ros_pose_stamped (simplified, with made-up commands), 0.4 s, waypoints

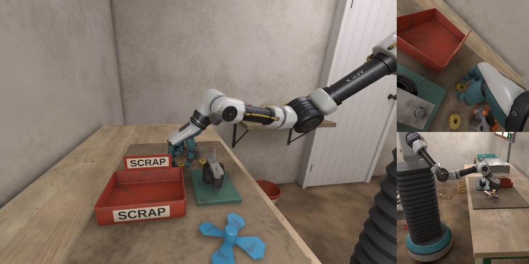R 531 -528 29, -1 0 -100, 92 -39 -1, 12, tips 15 28 124, 15 65 125, 7 45 63, -10 43 56, -22 41 51. Base. Camera 759 -69 307, -51 -80 -31, -85 53 2
pose: {position: {x: 0.5305, y: -0.5280, z: 0.0289}, orientation: {x: -0.834, y: -0.552, z: 0.002, w: 0.002}}
gripper: {position: 0.0122}
thumb: {thumb_x: 0.0148, thumb_y: 0.0278, thumb_z: 0.1242}
index: {index_x: 0.0152, index_y: 0.0650, index_z: 0.1254}
middle: {middle_x: 0.0069, middle_y: 0.0451, middle_z: 0.0627}
ring: {ring_x: -0.0101, ring_y: 0.0433, ring_z: 0.0556}
little: {little_x: -0.0218, little_y: 0.0413, little_z: 0.0509}
base: {forward: 0.0000, left: 0.0000, turn_left: 0.000}

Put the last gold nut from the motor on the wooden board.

pose: {position: {x: 0.5305, y: -0.5262, z: 0.0593}, orientation: {x: -0.834, y: -0.552, z: -0.005, w: -0.007}}
gripper: {position: 0.0224}
thumb: {thumb_x: 0.0148, thumb_y: 0.0204, thumb_z: 0.1242}
index: {index_x: 0.0152, index_y: 0.0724, index_z: 0.1254}
middle: {middle_x: 0.0069, middle_y: 0.0441, middle_z: 0.0687}
ring: {ring_x: -0.0100, ring_y: 0.0406, ring_z: 0.0603}
little: {little_x: -0.0218, little_y: 0.0403, little_z: 0.0534}
base: {forward: 0.0001, left: 0.0001, turn_left: 0.000}
